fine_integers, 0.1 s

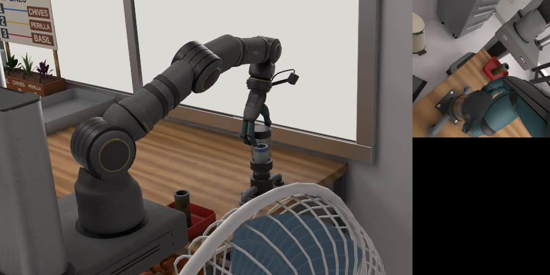R 559 2 947, 31 2 -95, -95 3 -31, 51, tips 13 8 104, 18 72 105, 3 71 106. Base. Camera -651 -939 1528, 68 64 -35, 66 -75 -7
55863,196,94696,-20079,20695,-2970,5123,1279,757,10447,1833,7185,10540,283,7096,10570,0,0,0

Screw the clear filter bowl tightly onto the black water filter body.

55852,264,94052,-20985,19668,-2829,3681,1380,2678,10235,1700,5682,10443,347,6235,10447,18,-4,2
